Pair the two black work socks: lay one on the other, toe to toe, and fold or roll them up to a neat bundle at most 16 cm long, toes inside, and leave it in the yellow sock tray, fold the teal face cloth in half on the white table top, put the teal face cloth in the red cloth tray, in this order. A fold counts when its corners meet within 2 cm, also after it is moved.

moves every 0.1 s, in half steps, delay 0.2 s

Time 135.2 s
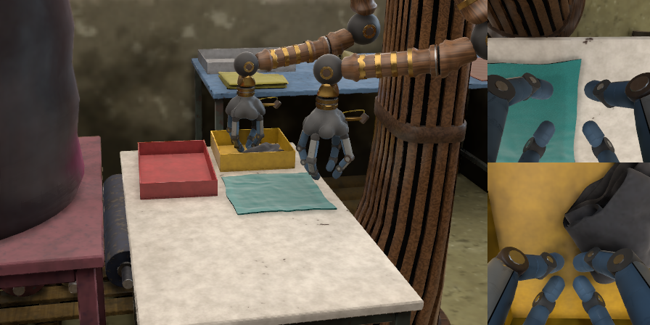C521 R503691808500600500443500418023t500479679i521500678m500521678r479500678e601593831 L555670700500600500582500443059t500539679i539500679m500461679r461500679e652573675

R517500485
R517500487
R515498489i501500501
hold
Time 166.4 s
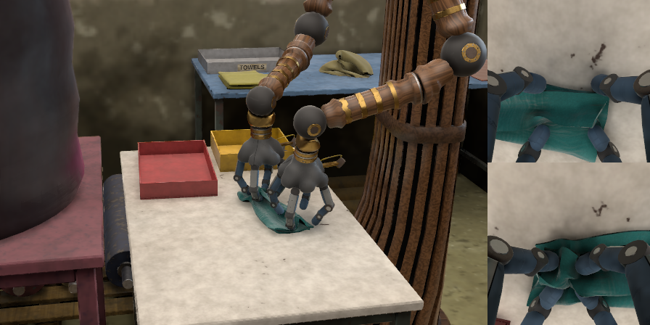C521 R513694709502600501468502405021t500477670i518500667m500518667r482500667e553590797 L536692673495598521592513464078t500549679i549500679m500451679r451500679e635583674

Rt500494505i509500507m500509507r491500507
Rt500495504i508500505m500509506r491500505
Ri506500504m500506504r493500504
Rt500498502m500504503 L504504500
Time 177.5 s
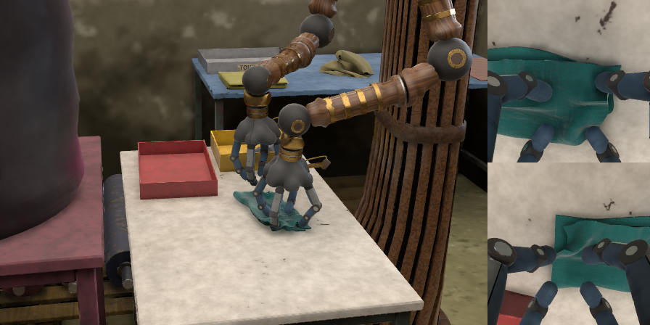C521 R510681715503600501468502405049t500466679i534500679m500534678r466500679e558592804 L526693671494599514592511462045t500540672i523500666m500476666r473500668e627586676

Lt500505505i510500509m500490509r489500508
Li509500506m500491506r491500506
R502500504 Lt500502502
Lt500502502i504500502m500497502r496500502
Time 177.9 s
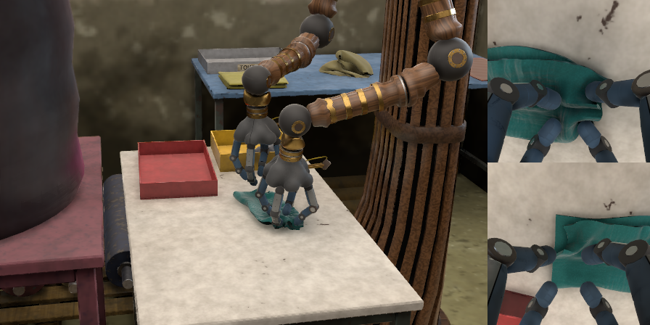C521 R510681715503600501468502405049t500466679i534500679m500534678r466500679e558592804 L526693671493599514592511462051t500541676i529500675m500470674r467500674e627586676

Lm500497502r496500502
Li502500502
hold
Li501500501m500499501
R504500500 Lt500503501i502500500m500498501r497500501
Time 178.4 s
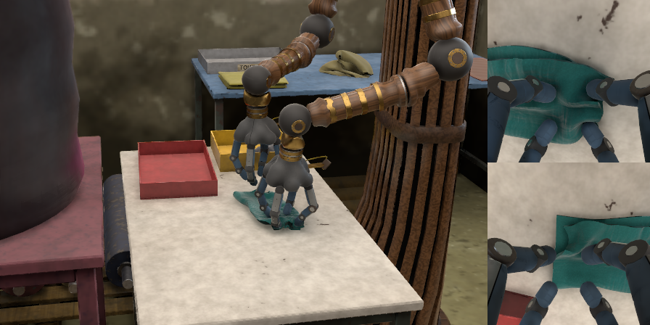C521 R510681715503600501468502405049t500466679i534500679m500534678r466500679e559592804 L526692671493599514592511462057t500542677i535500678m500465678r462500677e627586676

R506502498496500502500 L504500500t500506501i508500500m500492501r492500501
R510506495492500504500 L506500498t500509502i514500501m500486501r487500502
R514512493488500505500 L506500496t500509502i515500501m500485501r487501502
R518514491486500505500 L508502494t500508501m500489500r488501501
R521516489486500505500 L508502494t500508501r491501501
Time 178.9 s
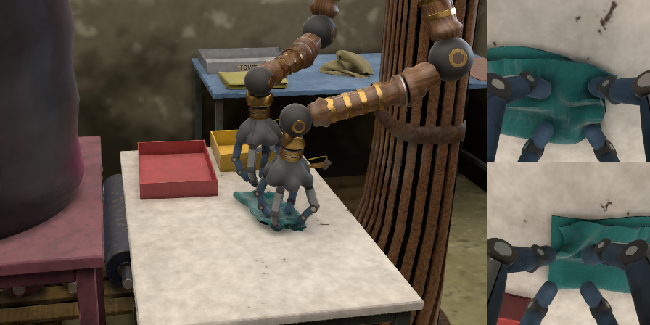C521 R512683713500600495468495406049t500466679i534500679m500534678r466500679e562593806 L527692671493599514592511462077t500548678i549500679m500451679r452499678e628586676

R521516487484500507500 L508502494t500507501r492501501
R519516487484500507500 L510502493t500506501
R516516491488502505500 L510502493t500505501
R512516495490502505500i501500500 L510504493
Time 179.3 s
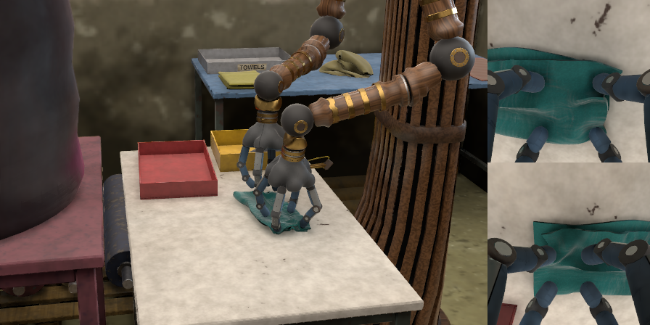C521 R516686710496599485468484407049t500466679i534500679m500534678r466500679e569594809 L528692670493599513592511462085t500552678i552500679m500448679r446499679e629586676

R510516499 L510504493
R504514500 L510502493t500499500i495500499m500505499r503501500
R500512500498500500500 L508504494t500494499i489500497m500510498r510501498
R502510502 L508504496t500489497i483500495m500516496r516501496
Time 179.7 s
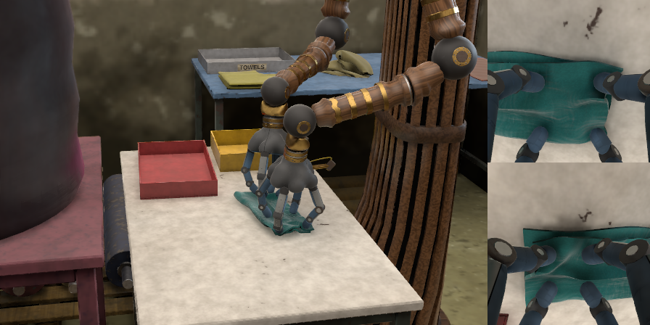C521 R517690709494598480468479408049t500466679i535500679m500534678r466500679e571595811 L529692668493599513592511462083t500552678i550500679m500450678r447499679e630585675

R502506504 L506502498t500492498i488500497m500511497r512501497
R502502508 Li496500499m500505499r505501499
R501502512 L502500502t500499501i501500501m500499501r500500501
R501500514 Lt500501502i503500502m500497502r497500502
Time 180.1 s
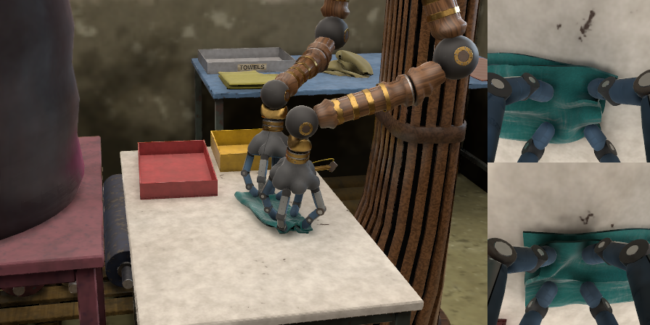C521 R517692709494598480468479408048t500467678i535500679m500534678r466500679e571595811 L530693667493599513592511462062t500543676i537500675m500462675r459500676e630585675

R501500516t500498501 Lt500502502i504500502m500496502r497500502
R501500516t500497501 Li503500502
R501496514 L502496502t500501501
R501490510t500497501 L502490500r498500501
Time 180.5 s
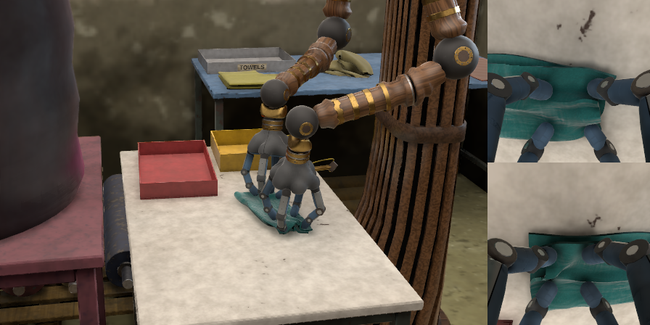C521 R517692712494598480468479408048t500467678i535500679m500535679r466500679e574595812 L530692667493599514592511462065t500543677i541500677m500458678r457500677e630585675

R504482508t500497501 L504482500t500501501
R504474506504500500500 L508472502498498500500
R504466508508500498500i502500500m500502500r497500500 L516466505494498498500i501500500
R505460510514500497500 L528460507490496493500t500501500i502500501m500498501r499500501
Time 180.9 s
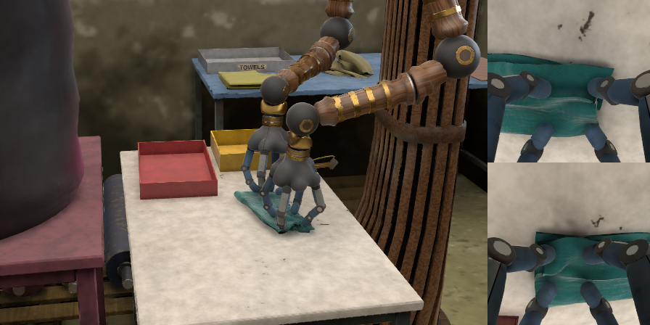C521 R517688714494598481468480408051t500463679i535500679m500535679r466500679e576595813 L531689667493599513592511463067t500545679i542500678m500458678r456500678e632584675

R507460512518500495500t500498499i504500500m500504500r496500500 L534458508488494493500t500496500i499500501m500502501r503500501
R507460514520502493500 L538460508486494493500
R505466512518502493500m500503500r498500500 L534468508488496493500t500496500i497500500m500504500r505500500
R506476508514500495500t500499500 L524478505492498494500t500497499i494500498m500505498r506500498e514490491
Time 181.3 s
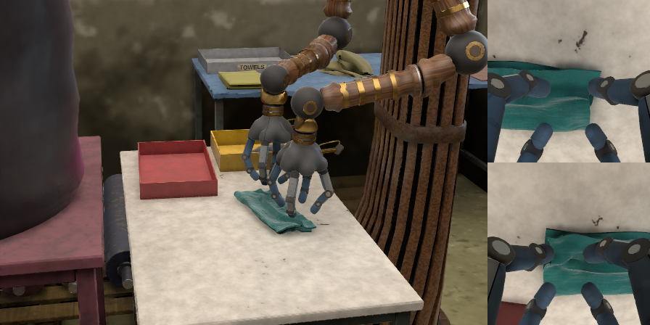C521 R519680717497600493466492406056t500462679i538500679m500538679r462500679e572595811 L538680668497600504594504466064t500542679i542500679m500458679r457500679e639581675

R504486506508500496500r499500500 L514486505t500489496i482500493m500517494r517500493
R502494504504500498500 L506494504498500498500t500498499i496500499m500503499r504500499
Lt500493497i490500496m500510496r511500496
L502500502500500500500t500505503i510500504m500491504r491500504
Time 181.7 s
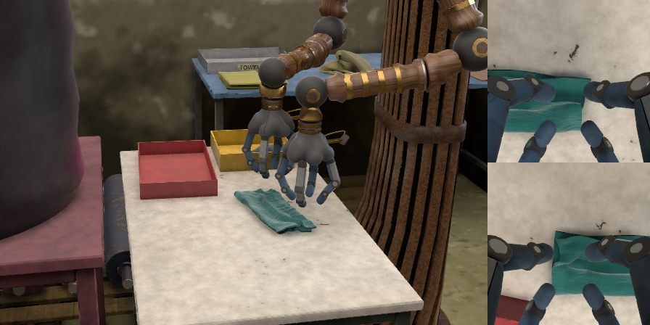C521 R519676718500600500466500406058t500461679i539500679m500539679r461500679e569594809 L541677669500600500594500466047t500535676i531500676m500468676r468500676e641579673

hold
L502500498
L502502496498502500500r496500501
L501506490496502500500t500502500i502500500m500498500r498500500
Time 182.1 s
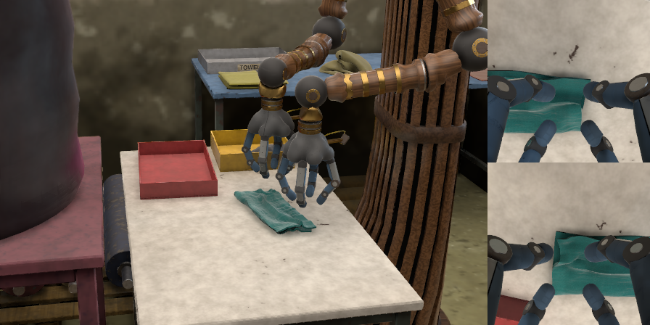C521 R519676718500600500466500406058t500461679i539500679m500539679r461500679e569594809 L541677668500600500594500466057t500539679i538500678m500462679r462500678e641579673

L499512484494504500500
L497516480492506498500t500502500i502500500m500498500r498500500
L495516476492506498500
L495516474492504498500t500502500i502500500m500498500r498500500
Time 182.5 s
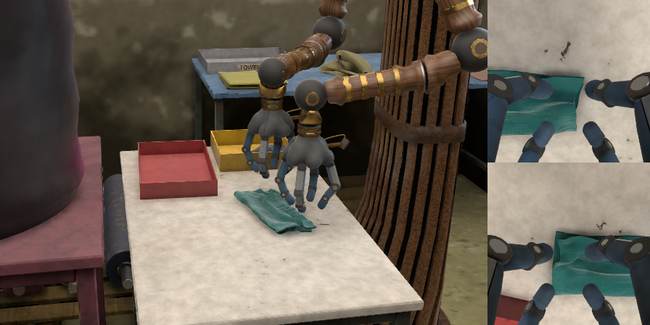C521 R519676718500600500466500406058t500461679i539500679m500539679r461500679e569594809 L541680665501600496593497463061t500540679i540500679m500460679r460500679e639580673

L497518476492504498500t500501500
L497518476492506500500t500502500i502500500m500498500r498500500
L497516478492506500500
L499512484492504498500
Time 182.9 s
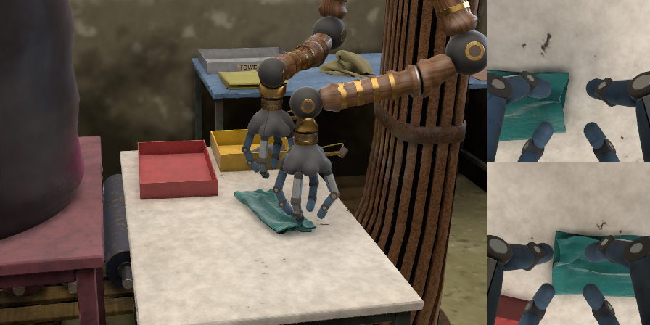C521 R519676718500600500466500406058t500461679i539500679m500539679r461500679e569594809 L539685657503599490591493460065t500542679i542500679m500458679r457500679e636581672

L499506488494502500500
L500502494496502500500
hold
hold
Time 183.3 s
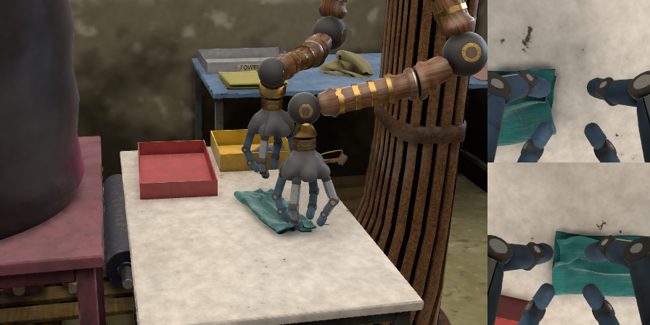C521 R519676718500600500466500406058t500461679i539500679m500539679r461500679e569594809 L539686655504599487590491458066t500543679i543500679m500457679r457500679e635582671

hold
hold
L506500502498500506500
L514500503495498512500
L526498505493498522500
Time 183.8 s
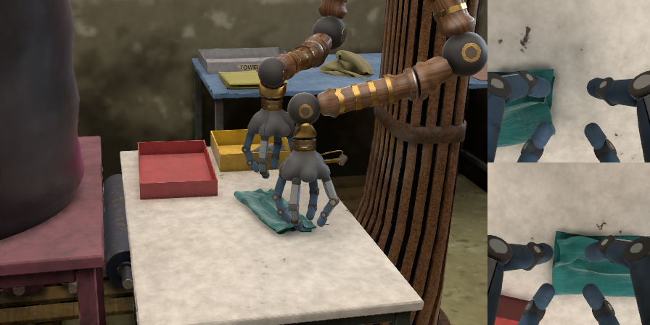C521 R519676718500600500466500406058t500461679i539500679m500539679r461500679e569594809 L539686655502599486590492458066t500543679i543500679m500457679r457500679e636581671

L534498508491498528500
L536500510488496529500
L532506510491496528500
L520512507493500522500
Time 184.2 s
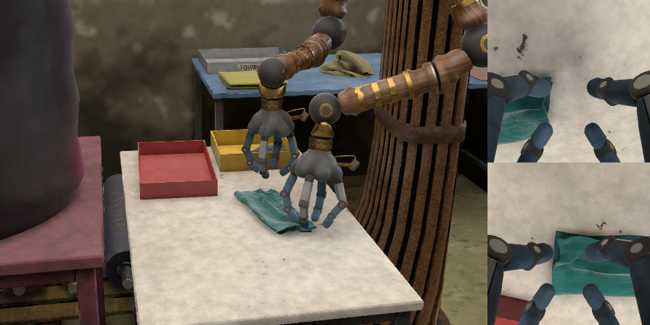C521 R519676718500600500466500406058t500461679i539500679m500539679r461500679e569594809 L545687656482596478592508461066t500543679i543500679m500457679r457500679e649574673

L510516505495500514500
L500514502498500508500
L496510500
L492504498
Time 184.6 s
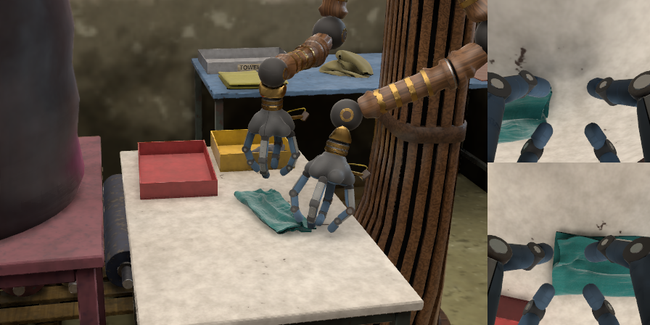C521 R519676718500600500466500406058t500461679i539500679m500539679r461500679e569594809 L547690656474593475591515460066t500543679i543500679m500457679r457500679e655572677

L492500496
L490498495
L490496497t500499500m500501500
L490494497502500494500i499500500r501500500
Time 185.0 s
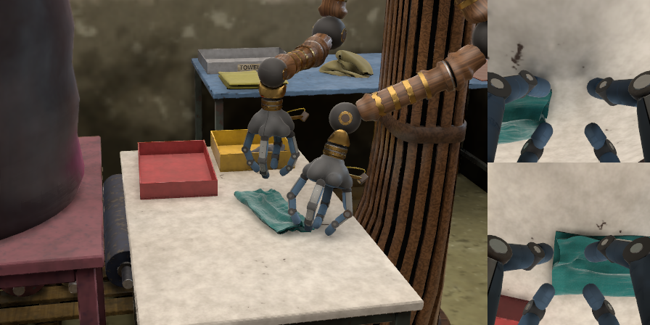C521 R519676718500600500466500406058t500461679i539500679m500539679r461500679e569594809 L544690655473593475590515460066t500543679i543500679m500457679r457500679e653573676

L490488497505500488500t500497500i497500500m500503500r502500500
L490484499507502482500t500496499i495500499m500505499r505500499
L492482502507504476500t500489496i485500495m500515494r515500495
L490486503507504478500t500497500i497500500m500503500r504500500
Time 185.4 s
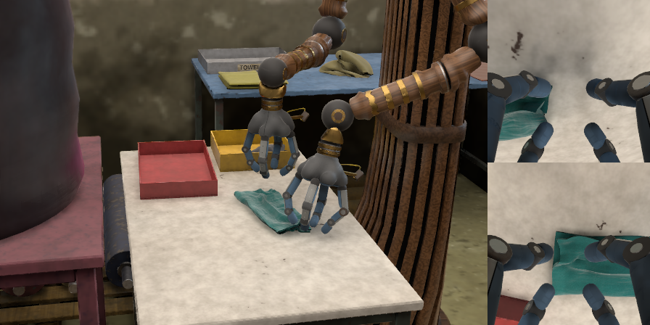C521 R519676718500600500466500406058t500461679i539500679m500539679r461500679e569594809 L542688654481596478591509460061t500540679i541500679m500459679r459500679e649575673

L490492503507504482500t500494498i492500497m500509497r508500497e463516482
L488496503505504486500t500503502i504500503m500495503r496500503
L488498501503504488500t500499500i499500500m500501500r501500500
L488500501503504490500t500491497i486500495m500513495r514500495
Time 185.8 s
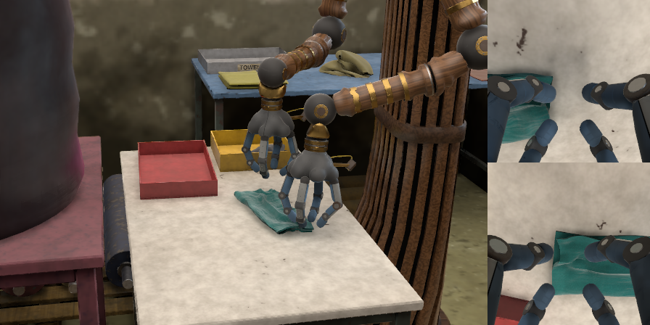C521 R519676718500600500466500406058t500461679i539500679m500539679r461500679e569594809 L540687655494598484590498457047t500534677i533500676m500468676r467500676e641578670

L488500503503504490500t500498501i498500501m500502501r502500501
L492502504502502492500t500500501i500500501m500500501r500500501
L494502502502502494500t500496499i495500499m500505499r505500499
L498504500t500502501i504500502m500496502r496500502
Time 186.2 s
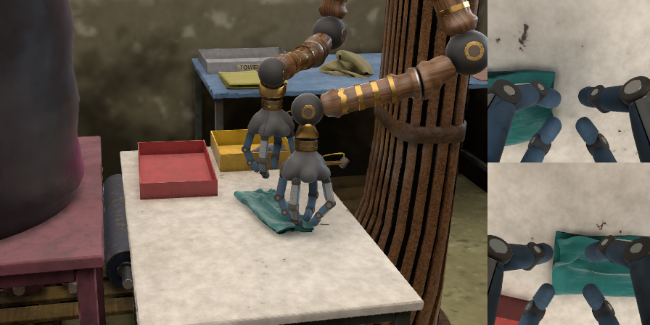C521 R519676718500600500466500406058t500461679i539500679m500539679r461500679e569594809 L538687655501599486589493455041t500532678i529500677m500471677r471500677e635581670

L500506500t500503501i505500502m500494502r495500502
L500508500t500506502i508500503
L500512500
L500516500
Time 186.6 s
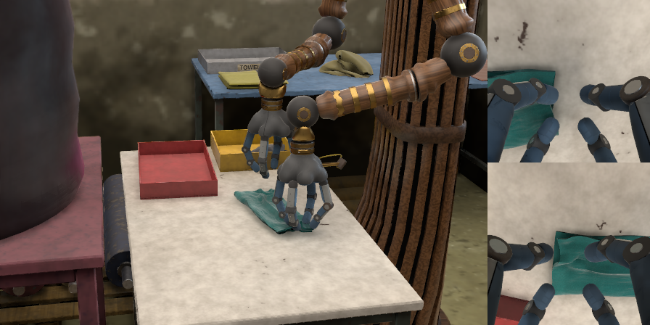C521 R519676718500600500466500406058t500461679i539500679m500539679r461500679e569594809 L537689655502599487588492454048t500534679i533500679m500466679r467500679e633582670

L502518500
L502512500
L502506500t500503500i504500500m500497500r496500500
L500504498500498500500i505500500m500496500
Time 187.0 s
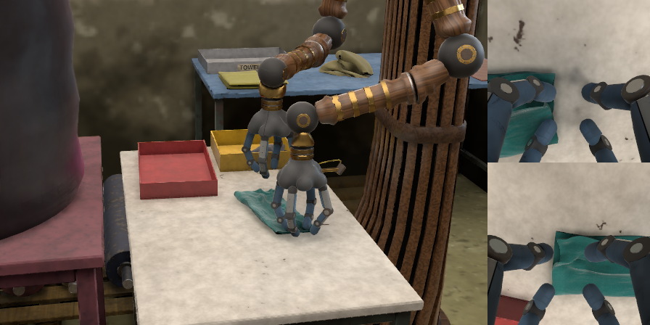C521 R519676718500600500466500406058t500461679i539500679m500539679r461500679e569594809 L537692655502599487588492454050t500535679i534500679m500465679r466500679e632583670

L500502498
L500500496498498498500t500505500i509500500m500492500r495500500
L498500496498496500500t500503500i508500501m499493501r497500500
L498500496t500504500i509500501m499491501r496500500
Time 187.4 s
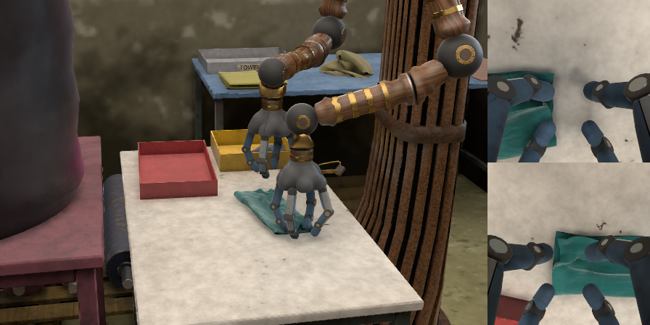C521 R519676718500600500466500406058t500461679i539500679m500539679r461500679e569594809 L537693654503599487589491455057t500538679i538500678m501462678r462500679e631583671

Li508500501m499493501
Li507500501m499494501
Li506500502
hold
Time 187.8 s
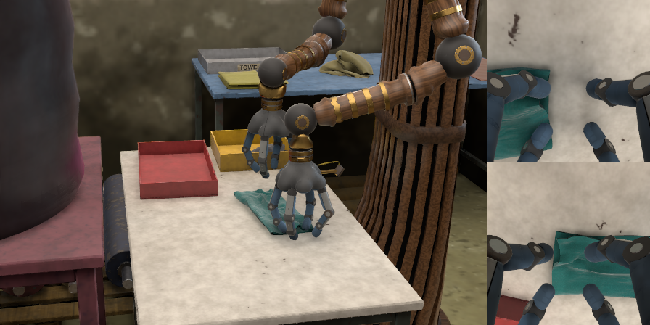C521 R519676718500600500466500406058t500461679i539500679m500539679r461500679e569594809 L536693653503599486590492456067t500542679i544500678m500455678r458500679e631584671

Li504500502
Lt500501500m500498501r499500500
Li503500502
L500500500t500504500i506500502m500496501r496500500
L500500498t500503500i507500502m500495501
L498500496500498498500t500503500i508500501m500494501
L498502496t500503500i510500501m500493501r496500500
L498502496t500503500
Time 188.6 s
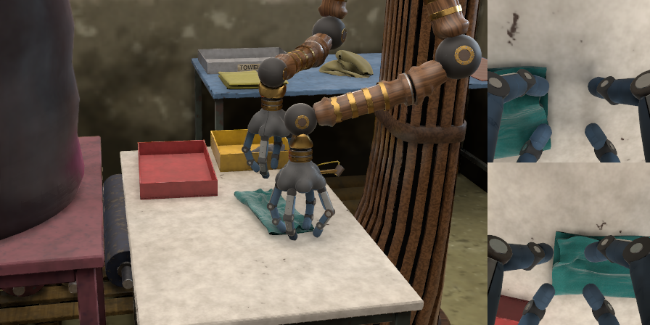C521 R519676718500600500466500406058t500461679i539500679m500539679r461500679e569594809 L536692652503599487590491457073t500546679i547500679m500453679r454500679e630584671

L500500496t500505500i511500501m499491501r494500500
L500500496t500503500i509500501r497500500
L500500496t500506500i512500501m498488500r494500500
L500500498498498500500
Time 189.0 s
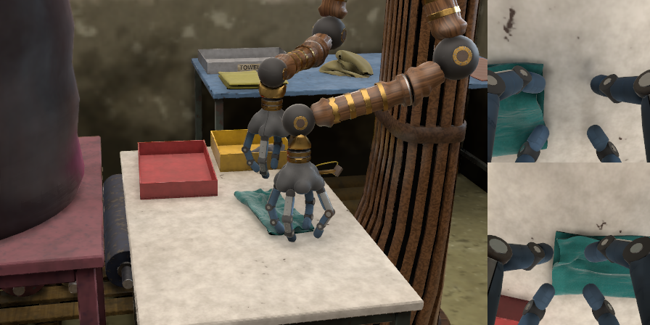C521 R519676718500600500466500406058t500461679i539500679m500539679r461500679e569594809 L535692651504599487590491457082t500550679i552500679m501449679r450500679e629584671

L500494500i510501501
L500488500
L500480502i505501500
R502498500 L502472504t500498500i499500500m500501500r501500500
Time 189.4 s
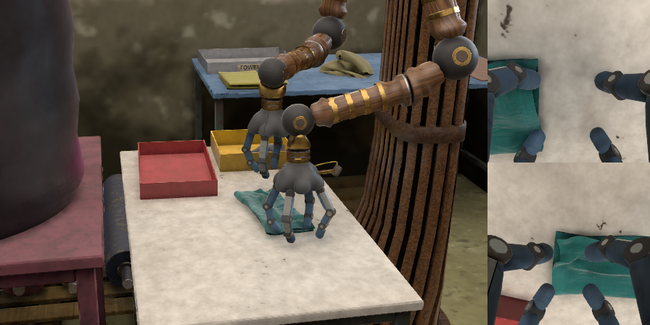C521 R519676718500600500466500406058t500461679i539500679m500539679r461500679e569594809 L535691650504599487590491458096t500555679i560500679m500440679r445500679e629584671

R500498498 L502472508502500502500i495500499m501504500
R498500498500502500500 L501476514504500502500t500496500i492500499m501508500r504500500
R496500496500504500500 L499480520504500500500t500499500i498500500m501501500r501500500
R496498494 L497482524506498500500t500492498i490500498m500510498r512500497
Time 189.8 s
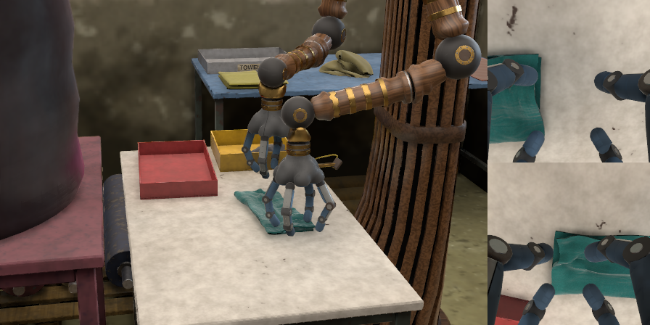C521 R519676718500600500466500406058t500461679i539500679m500539679r461500679e568594809 L535686651503599488590492458093t500553679i560500679m500440679r446500679e631583671

R496498494500504500500 L499484526506498502500t500498500i498500500m500502500r502500500
R496500496 L499482526506500502500t500496500i493500500m500507500r504500500
R496498496500504502500 L499482524506500502500t500498501r502500501
R496498494498504502500 L501484524506500500500t500496500i494500500m500507500
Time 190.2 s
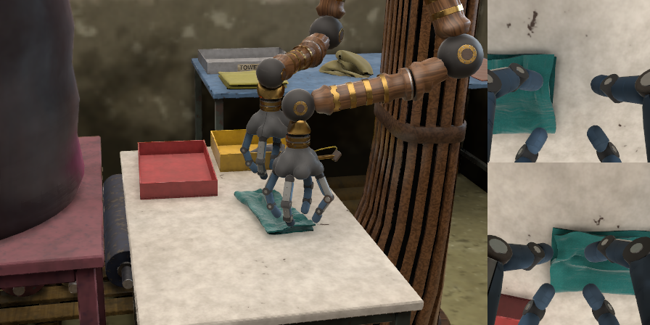C521 R518676716500600501463501407058t500461679i539500679m500539679r461500679e566594807 L534682656502600492591495458082t500548678i554500678m500447678r453500678e632583671

R494498494498504500500 L501484524506498500500t500496500i495500500r504500500e502498494
R494498494500504500500 L499484524506498502500t500496500i493500500m500505500r504500500
R496498494 L497484524506500502500t500496500i496500500m500504500r504500500
R498500494500502500500 L499486522506500500500t500496500i495500500m500504500r504500500
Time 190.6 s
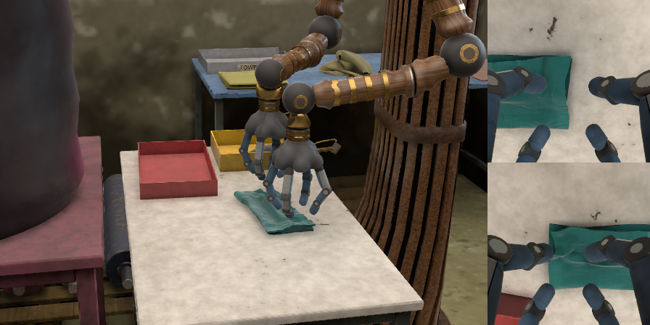C521 R516676714500600500460500408058t500461679i539500679m500539679r461500679e564593806 L534679662501600497591498459070t500544678i547500679m500454679r456500678e634582671

L501490518504500500500i495500500m500504500r503500500
R500498500500502500500 L501494512m500504500
R500498500 L502496506t500496499i494500498m500506498r506500498
L500498502502500500500t500489496i484500494m500516494r517500494
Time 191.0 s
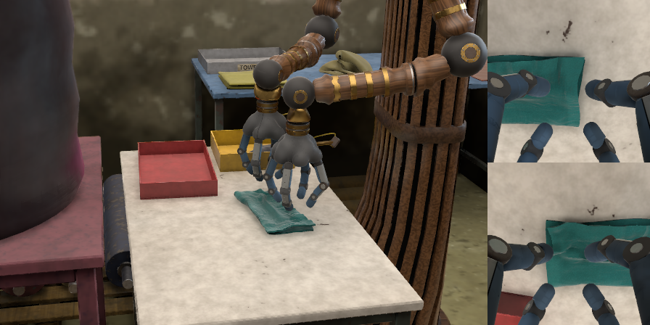C521 R515676713500600501459500409059t500461679i539500679m500539679r461500679e562593805 L533677665500600500591499459062t500540678i541500679m500458679r460500678e634582671

L500498502t500499500i498500500m500502500r502500500
Lt500495498i491500497m500509497r508500497
Lt500507503i508500504m500492504r491500504
hold
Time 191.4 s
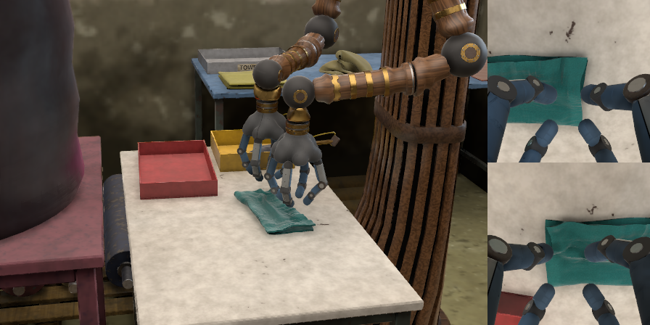C521 R515676713500600501459500409059t500461679i539500679m500539679r461500679e562593805 L533676666500600501591500459048t500535677i533500676m500467676r468500676e634582671

R496502500 L496502500m500493503
R488508495500500498500 L486508497500500498500r496500501
R475518489500500494500t500498500i502500500m500502500r498500500 L470518494502500494500t500502500i503500500m500497500r496500500
R459528480503502490500 L452528490503500490500r497500500
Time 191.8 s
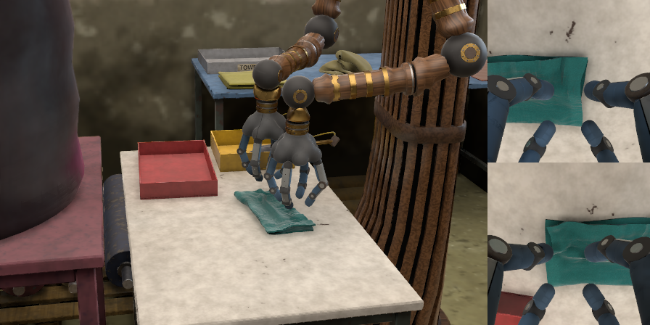C521 R515677712500600501459501409059t500461679i539500679m500539679r461500679e560592804 L532677665501600501591500459058t500539679i539500679m500461679r462500679e632583672

R451536477505502488500t500497500i503500500m500503500r497500500 L448536489503502490500t500502500i503500500m500497500r497500500
R459540480503502490500 L454542492502502492500
R475542487500500494500m500501500 L470544494500500494500t500501500
R492542496 L488542499
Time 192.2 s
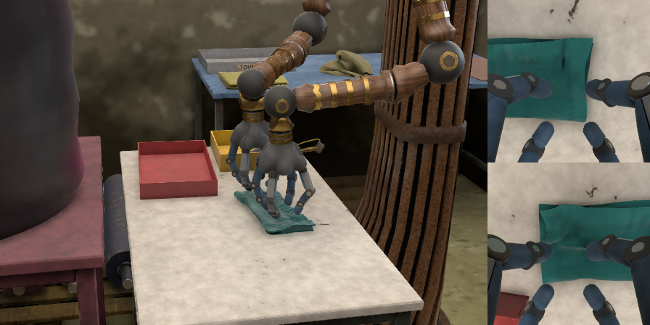C521 R506684708507600504458506409063t500459679i541500679m500542679r459500679e546587794 L522684663508600503590495458063t500541679i541500679m500459679r459500679e615590677

R500536502 L500536500
R504528502 L504528502
R504520502500502500500r501500500 L504518504500500500500t500497499i496500499m500504499r504500499
R504512500500500498500t500512496i483500494m500483494r518500494 L504512506t500488495i482500493m500518493r517500494
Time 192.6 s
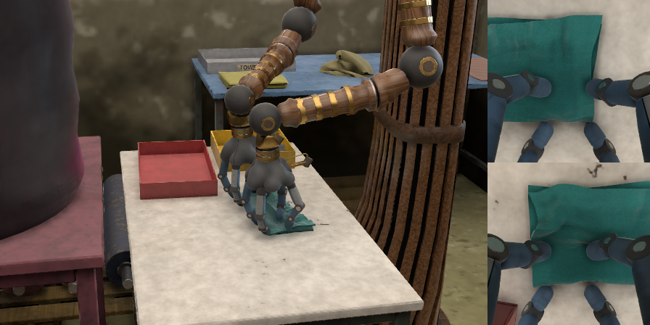C521 R503693706509600504458507409065t500458679i542500679m500542679r458500679e543584789 L519694662510599504590493458064t500542679i542500679m500458679r458500679e610592679

R508512500t500523490i467500485m500468485r533501485 L504512508502500498500t500477490i467500484m500532485r531500486
R510510501500500498500t500530484i458500475m500458476r542501475 L504510508502500496500t500471485i459500476m500540477r539500478
R508504498500500498500t500523488i466500480m500468481r531500481 L504502506t500478489i467501480m500530482r529500483
R508500502t500514494i478500487m500481490r517500491 L506498506500500498500t500485493i474500486m500521488r520500489
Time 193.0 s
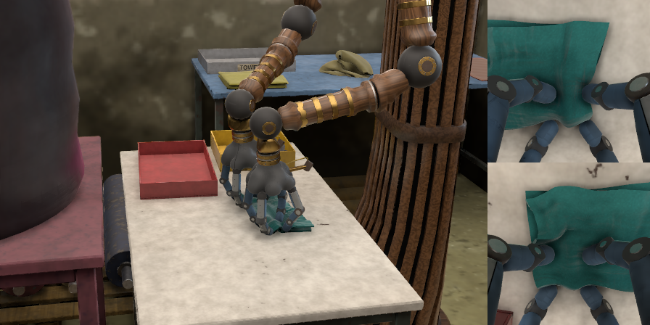C521 R504695706510599504458508409029t500473672i524501672m500522670r479500670e542583787 L520696664510599504590492458027t500526672i524499671m500479670r479500670e609592680

R508500504502500498500i480501489r513499494 L510498505500500498500
R510500505t500513494i479501488m502482491r515498492 L508498504500500498500t500486493i474499485m500521488r520500489
R510502503500500498500t500514493i478500487m502481489r516498490 L508500506500500498500t500485492i473499483m500523486r521500488
R510502503500500496500t500515492i477500486m502480488r518498489 L508500506500500496500t500484491i472499482r522500486
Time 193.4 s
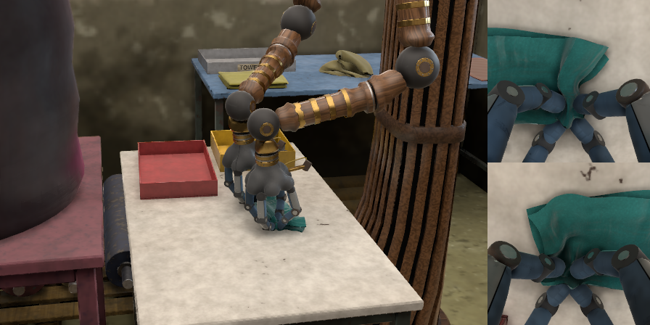C521 R505695705512599505458509410014t500481671i516500669m498514668r489502667e542582786 L520695665512599505590491457016t500520671i520501671m500484670r485500669e609592680

R510502503t500516491i476501485m502479487 L508502506t500484490i472498482m500524484r523500485
R512504501502500498500t500517491i476501484r519498488 L506502506500500498500t500483490i471498481m500525483
R512502501t500517490i475501483m503478486r520498487 L506500506500500498500
R510504501t500518490m503477485r520499486 L506502506r524500485
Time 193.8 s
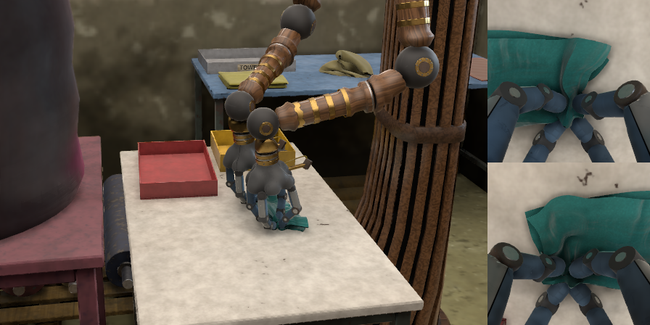C521 R507695704514599505458510410013t500481672i515499671m497513669r489501668e541582785 L521695666514599505590490457015t500519672i519502672m500485671r485500670e608592681

R508504502500500498500t500518489i474501482r521498485 L506502506t500482489i471498480m500525482r524500484
R508502502t500519489 L506500506i470498480m500526482r525500484
R508498502500500502500m503476484 L506496504
R508488502498500506500t500519488i473501481r522499484 L506486504500500504500t500481488r525500483
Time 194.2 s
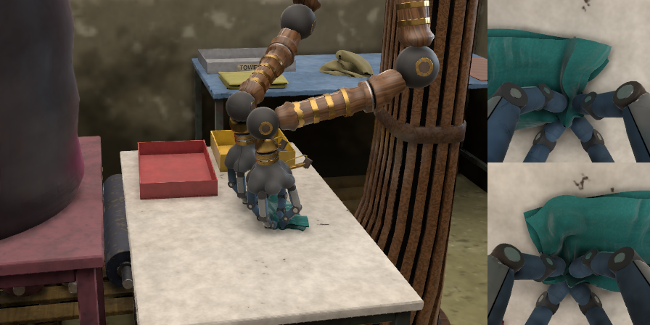C521 R508695704515599505458511410012t500481673i515499671m497513670r489501669e541582784 L521695667514599505590489457014t500518673i519502673m500484671r485500670e609592680

R508478504496500508500t500519488m503475483 L506474504498500508500i469498478m500527481r526500482
R508466504495500512500t500520488r523498484 L506464504495500512500
R506458502495500514500i472501480 L506460504495500514500t500481488m500528480e541484476
R506460502495500514500t500520487m503474482r523498483 L506460504495500514500i468499478
